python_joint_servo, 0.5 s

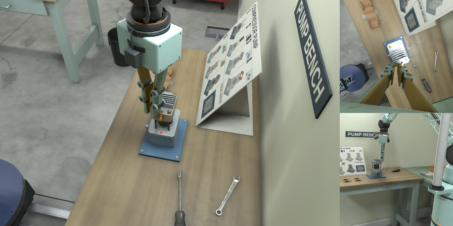R joints -8 45 89 0 46 128, 886 125 187, 1 0 -100, 87 -49 1, 9. Torso joints 164. Base. Camera 1027 -374 725, -12 67 -74, 98 20 2
arm.servo_j([-0.147, 0.789, 1.546, -0.006, 0.801, 2.229])
arm.gripper.move(0.009)
torso.move(0.164)
base.move(0.000, 0.000, 0.000)

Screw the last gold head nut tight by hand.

arm.servo_j([-0.145, 0.796, 1.532, -0.005, 0.814, 1.833])
arm.gripper.move(0.024)
